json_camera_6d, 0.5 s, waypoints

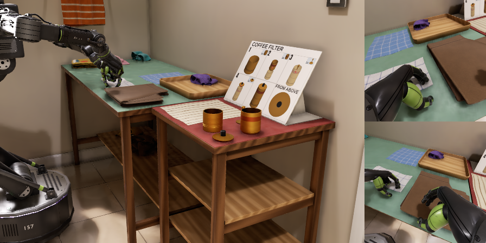R -341 -216 1777, -31 73 61, 88 -2 48, 38, tips 15 20 124, 24 74 125, 6 74 125, -10 40 66, -21 39 60. L -367 -192 1979, 11 98 -15, -88 2 -47, 38, tips 15 -20 124, 23 -74 126, 7 -73 125, -10 -40 66, -21 -39 59. Base. Camera 1243, -1 -95 -31
{"right": {"position": [-0.341, -0.216, 1.777], "rotation": [-0.357, -0.686, 0.634, 0.880, -0.019, 0.476], "gripper": 0.038, "thumb": [0.015, 0.020, 0.124], "index": [0.024, 0.074, 0.125], "middle": [0.006, 0.074, 0.125], "ring": [-0.010, 0.040, 0.066], "little": [-0.021, 0.039, 0.060]}, "left": {"position": [-0.367, -0.192, 1.979], "rotation": [0.461, -0.182, -0.868, -0.881, 0.025, -0.473], "gripper": 0.038, "thumb": [0.015, -0.020, 0.124], "index": [0.023, -0.074, 0.126], "middle": [0.007, -0.073, 0.125], "ring": [-0.010, -0.040, 0.066], "little": [-0.021, -0.039, 0.059]}, "base": [0.000, 0.000, 0.000]}

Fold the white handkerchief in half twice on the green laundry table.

{"right": {"position": [-0.342, -0.217, 1.778], "rotation": [-0.357, -0.687, 0.633, 0.879, -0.019, 0.476], "gripper": 0.038, "thumb": [0.015, 0.020, 0.124], "index": [0.024, 0.073, 0.125], "middle": [0.006, 0.073, 0.125], "ring": [-0.010, 0.040, 0.066], "little": [-0.021, 0.039, 0.060]}, "left": {"position": [-0.423, -0.186, 1.986], "rotation": [0.462, -0.182, -0.868, -0.880, 0.026, -0.473], "gripper": 0.039, "thumb": [0.015, -0.020, 0.124], "index": [0.023, -0.074, 0.126], "middle": [0.006, -0.074, 0.126], "ring": [-0.010, -0.040, 0.066], "little": [-0.021, -0.039, 0.059]}, "base": [0.000, 0.000, 0.000]}
